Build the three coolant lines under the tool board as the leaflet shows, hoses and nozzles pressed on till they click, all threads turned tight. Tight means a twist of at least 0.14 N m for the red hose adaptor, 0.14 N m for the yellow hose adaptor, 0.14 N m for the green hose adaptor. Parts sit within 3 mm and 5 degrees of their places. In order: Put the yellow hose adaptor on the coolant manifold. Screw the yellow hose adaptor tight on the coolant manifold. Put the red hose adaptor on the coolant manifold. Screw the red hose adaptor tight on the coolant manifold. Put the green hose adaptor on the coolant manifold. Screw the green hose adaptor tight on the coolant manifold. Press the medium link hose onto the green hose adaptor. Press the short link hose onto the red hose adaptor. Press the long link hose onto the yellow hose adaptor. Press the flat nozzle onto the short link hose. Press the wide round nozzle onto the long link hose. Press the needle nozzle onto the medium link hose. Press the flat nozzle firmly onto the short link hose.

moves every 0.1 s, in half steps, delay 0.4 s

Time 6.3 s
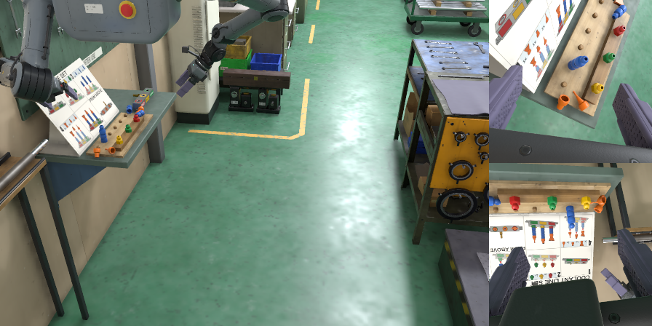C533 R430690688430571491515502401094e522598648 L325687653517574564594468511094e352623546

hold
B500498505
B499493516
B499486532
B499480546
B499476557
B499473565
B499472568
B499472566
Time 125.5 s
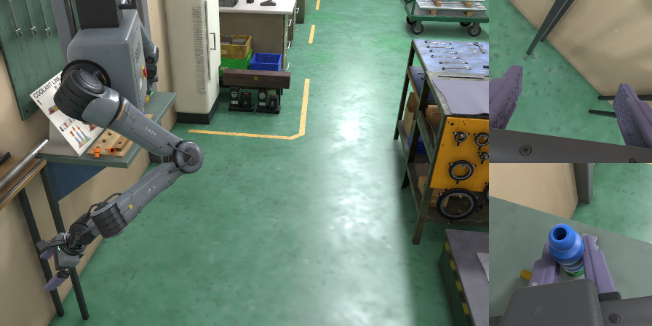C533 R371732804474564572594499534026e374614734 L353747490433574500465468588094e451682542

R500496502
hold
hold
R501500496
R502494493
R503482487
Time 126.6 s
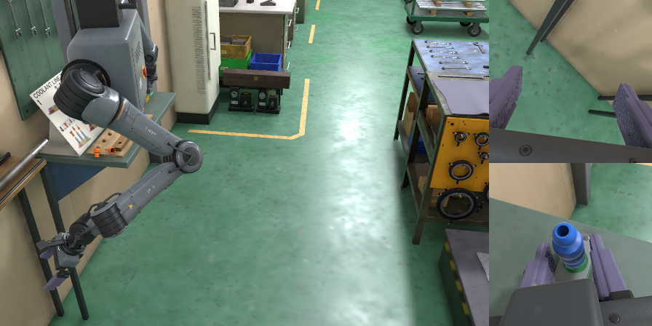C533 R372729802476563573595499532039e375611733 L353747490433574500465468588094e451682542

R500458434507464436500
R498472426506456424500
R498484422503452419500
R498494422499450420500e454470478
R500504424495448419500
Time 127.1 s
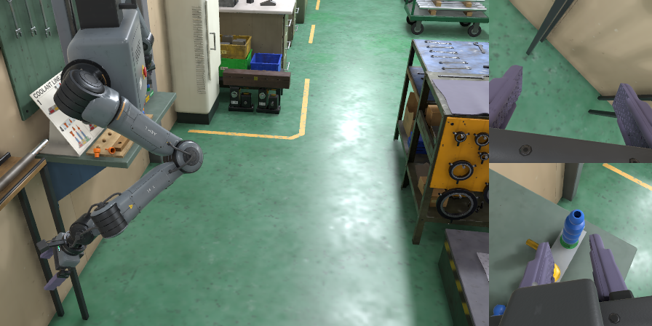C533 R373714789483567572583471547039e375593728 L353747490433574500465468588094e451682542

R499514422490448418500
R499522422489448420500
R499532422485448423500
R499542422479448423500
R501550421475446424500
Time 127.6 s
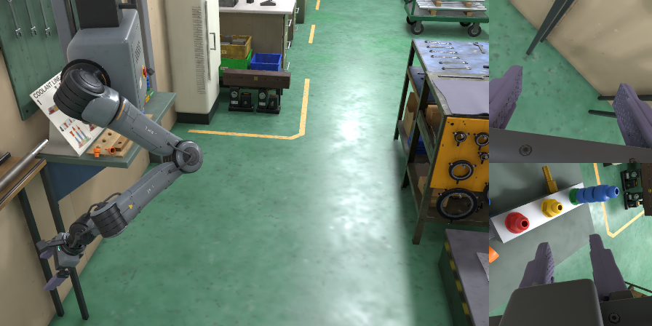C533 R373712768503573569512432572039e364582722 L353747490433574500465468588094e451682542

R500552426477450431500
R501552436478458442500
R501544452481468455500
R501532471489478470500
R500518484494488483500
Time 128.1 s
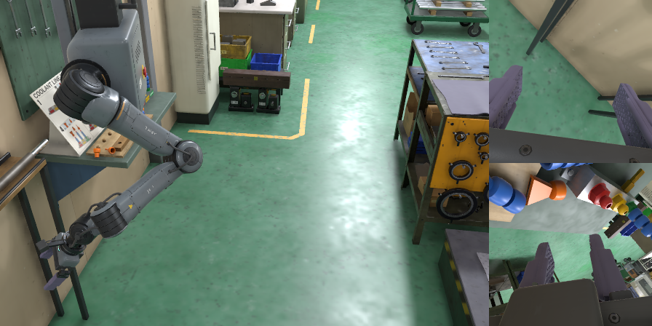C533 R372722746524575562432467566039e357595726 L353747490433574500465468588094e451682542

R501508494
R500502498500498498500
hold
hold
R503508503
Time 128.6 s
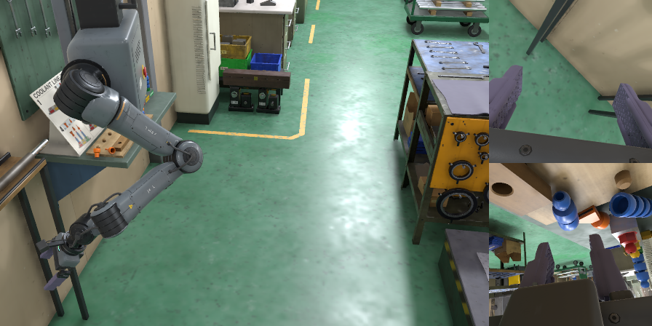C533 R372731736534574558413500550039e360617732 L353747490433574500465468588094e451682542

R504518509
R507532513499500502500
R508540515
R508536515
R507530511500498500500
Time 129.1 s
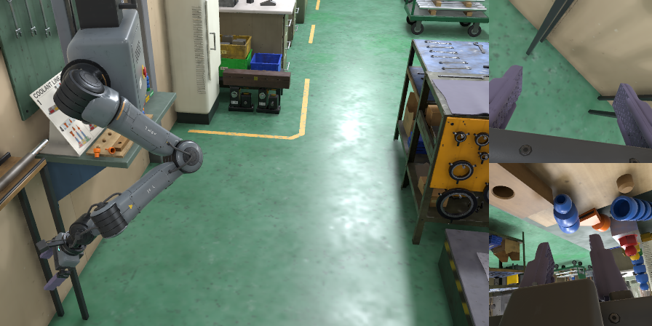C533 R373733736534574559413501549039e361619732 L353747490433574500465468588094e451682542

R504520507
R503512503
hold
hold
R498500500498500500461
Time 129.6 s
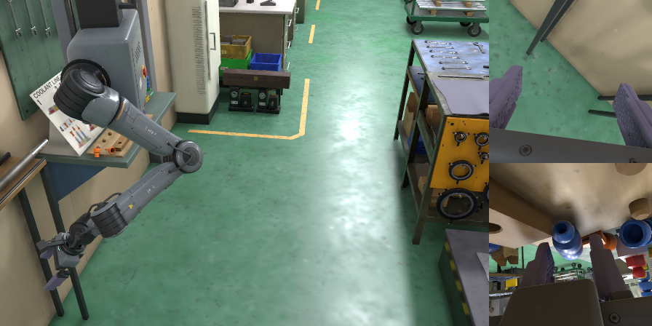C533 R375742740533574559413500549039e363624733 L353747490433574500465468588094e451682542

hold
hold
hold
hold
hold
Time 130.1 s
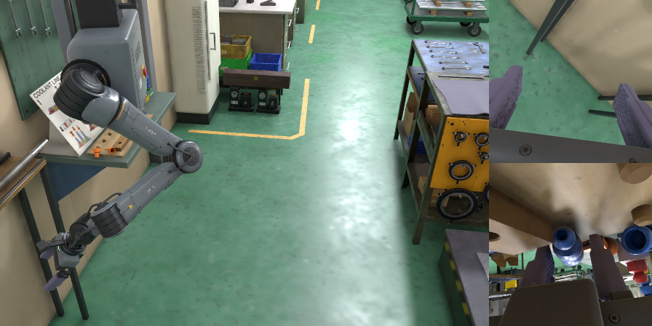C533 R375743740532575558413500549039e363625733 L353747490433574500465468588094e451682542

R500498500
R499492496
R499482494
R497464495
R497450495
R497454497
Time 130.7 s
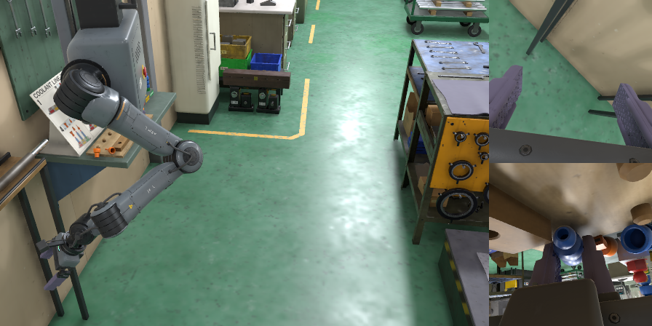C533 R375742740533575558413500549026e363624733 L353747490433574500465468588094e451682542

R500466500
R500482500
hold
hold
hold
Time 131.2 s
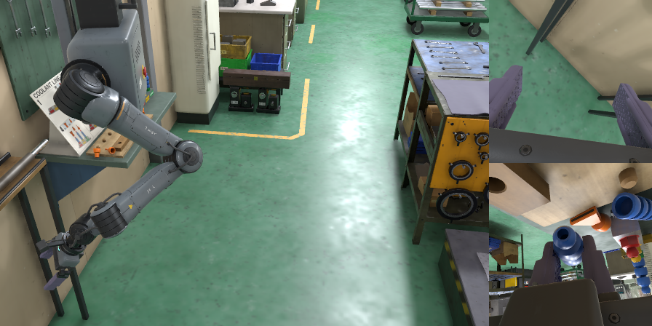C533 R374732739532575558413500549026e360615732 L353747490433574500465468588094e451682542

R499498504504506507500
R498494511509514518500
R496488519514524532500
R492484527519534545500
R492482533522542558500
R491482539523550569500e494450485
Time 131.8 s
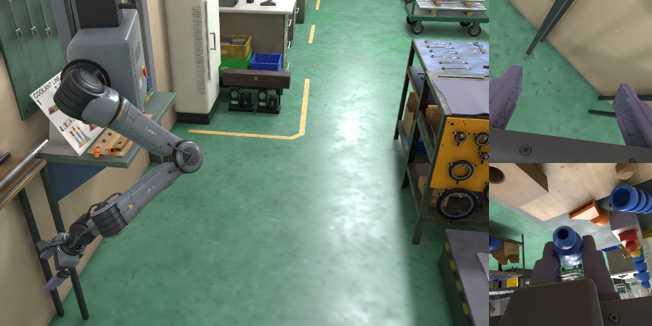C533 R374730739532575558414498550026e359612731 L353747490433574500465468588094e451682542

R489482540522552573500e497456486
R489484540518552574500e503464489
R491486539515552577500e508470492
R491488539511550578500e511480495
R489492540507548579500e510492500
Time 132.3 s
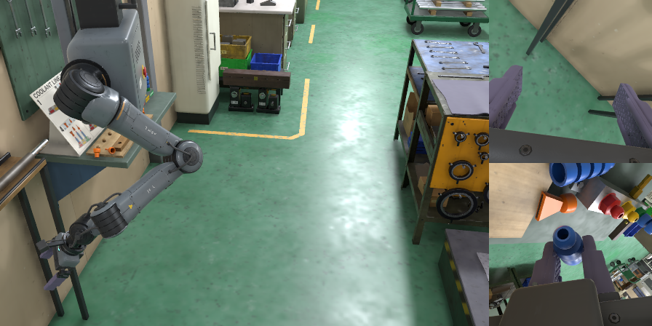C533 R372726747518575564449452571026e357600728 L353747490433574500465468588094e451682542

R487494540503548580500e511506503
R489498540499548581500e513518509
R489500538495546580500
R490506535493540574500
R491512531491534566500
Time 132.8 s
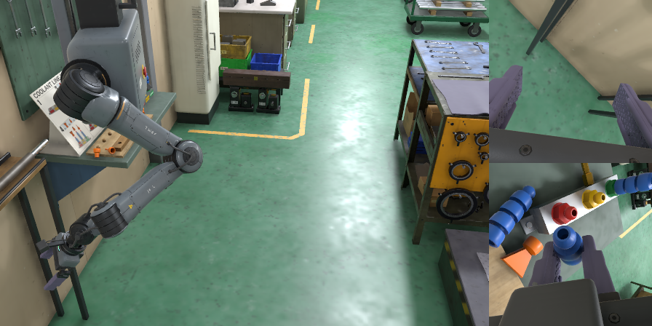C533 R369723758497571570532435568026e359594727 L353747490433574500465468588094e451682542

R493518522492526551500
R495520514496516534500
R498518507498508517500
R499514502
hold
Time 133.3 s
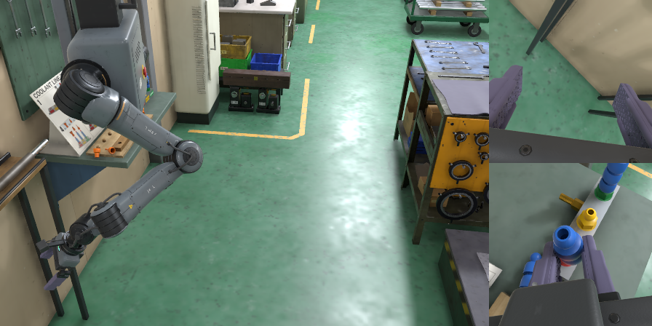C533 R367723769477565573589484543026e364602730 L353747490433574500465468588094e451682542

R500502500500500500500
hold
hold
R500504498
R500510498
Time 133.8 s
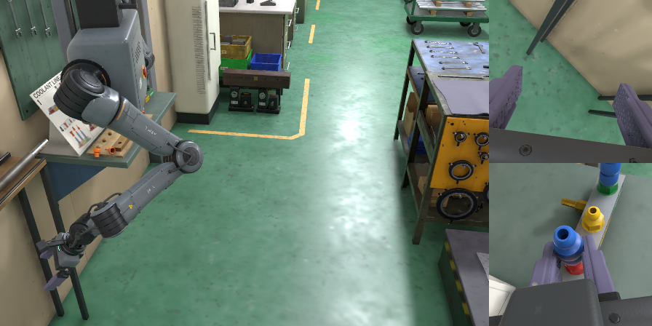C533 R366727771473562573594500535026e366608732 L353747490433574500465468588094e451682542

R500516500
R500520500
R500518500
R500516498
R500512500
R500508500
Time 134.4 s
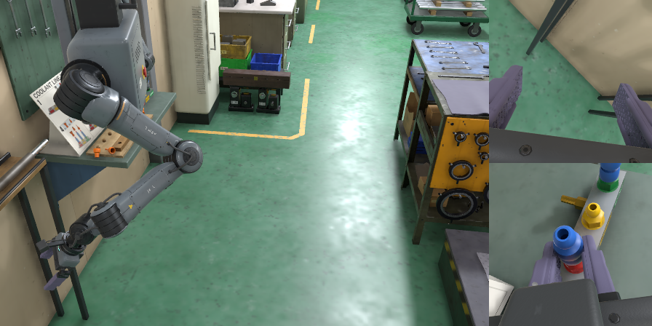C533 R366729771473563573594500535026e367610732 L353747490433574500465468588094e451682542

R500504500
hold
hold
R501508498498500499500
R501512496
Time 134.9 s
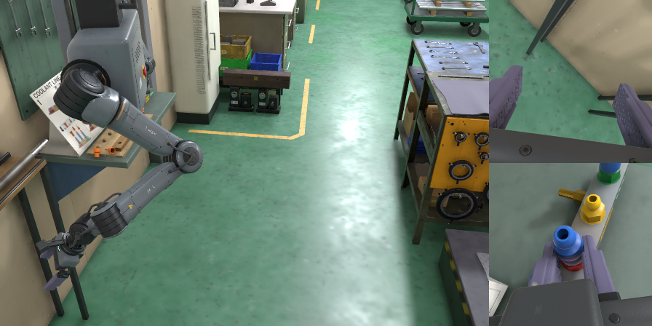C533 R366733771473562573594500535026e368614733 L353747490433574500465468588094e451682542

R502518493496500499500
R502522491494502499500
R502522491493502498500
R502524491493502498500
R502526489
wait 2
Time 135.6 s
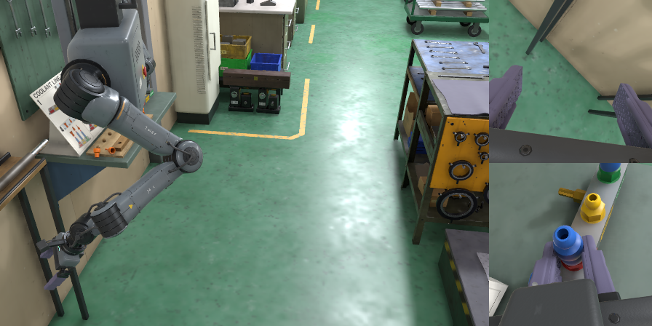C533 R366733771473563573594500535026e368614733 L353747490433574500465468588094e451682542

R501512496498504499500
R500500500500504500500
R500496500500504500500
hold
hold
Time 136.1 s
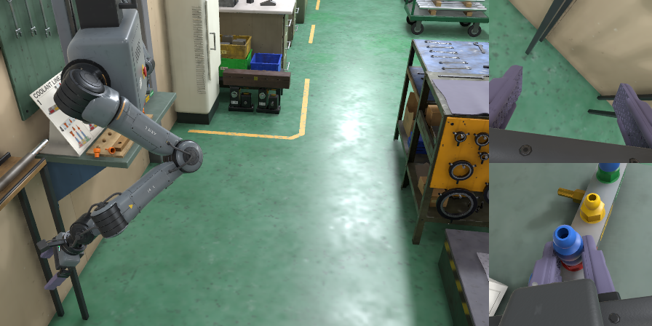C533 R366734771473562573594500534026e368614733 L353747491433574500465468588094e451682542

hold
R500496500502504500513
hold
hold
hold
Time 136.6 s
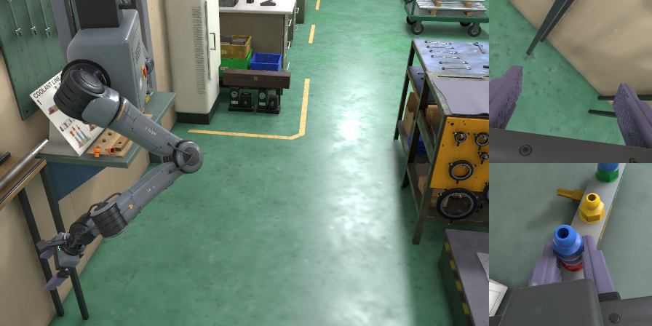C533 R366733771474563574594500534026e368613733 L353747490433574500465468588094e451682542

hold
R502502500500500500500
R502500500
R503496495
R504490491
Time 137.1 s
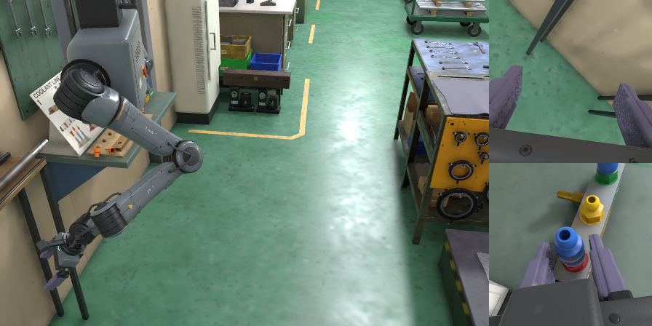C533 R366733771475562574595499532039e367613733 L353747490433574500465468588094e451682542

R506478484
R507466478
R510460475499494494500
R517460475498486484500
R520468479497472472500
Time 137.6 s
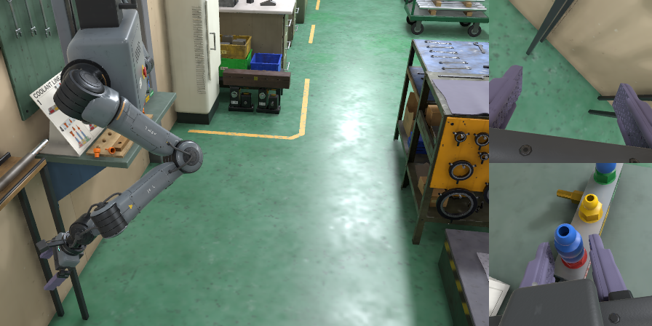C533 R367731769475562574595499532039e367612733 L353747490433574500465468588094e451682542

R518482481494458460500
R519500483492446450500
R519510485491436447500
R515514486491430447500
R511516487492426449500e471492491
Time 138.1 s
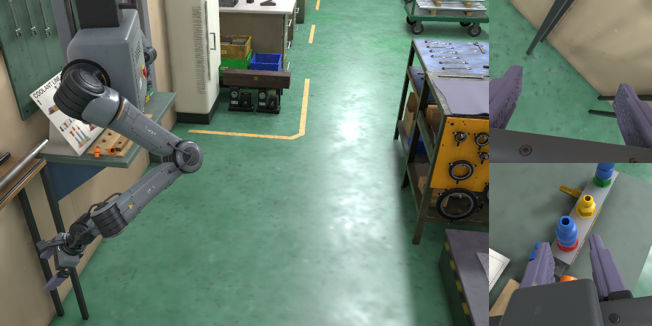C533 R371721763474568569587485547039e364603731 L353747490433574500465468588094e451682542

R503516487491424455500e469496491
R501516487490422459500
R497514488489420464500
R491512490488416468500
R485512489487416472500
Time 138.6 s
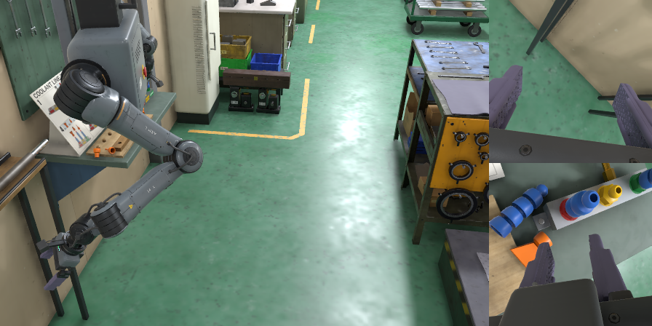C533 R375724759475585546525460588039e357598728 L353747490433574500465468588094e451682542

R481512490488414478500
R477512491488412484500e479514497
R473512490485412489500e481516498
R467512492484414494500e485518499
R464510494485414497500e488520501
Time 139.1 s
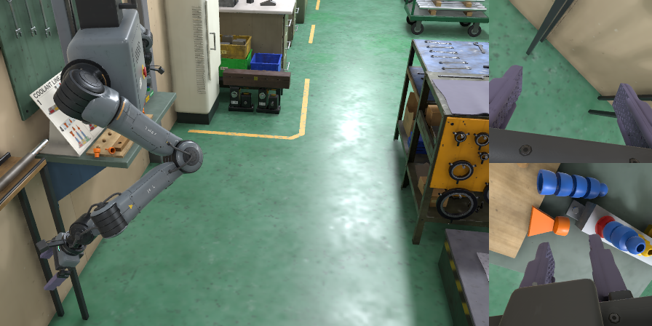C533 R372728755479596516442474578039e351598726 L353747490433574500465468588094e451682542

R466508494486424501500e492518502
R468508495487438505500e495520503
R477506497491456504500e499512502
R485502499495472503500e505502503
R492500500497488503500
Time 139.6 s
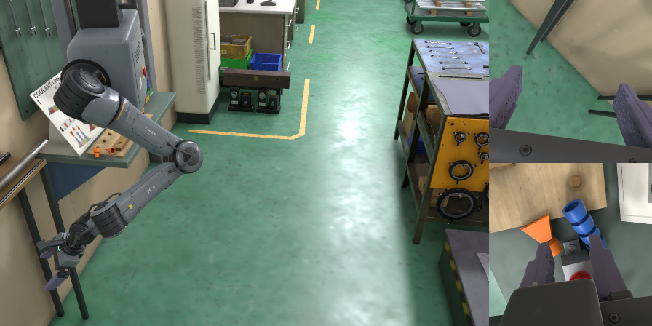C533 R364731753485598487401486510039e347603726 L353747490433574500465468588094e451682542

hold
R500502498500500500500
hold
hold
R500508500
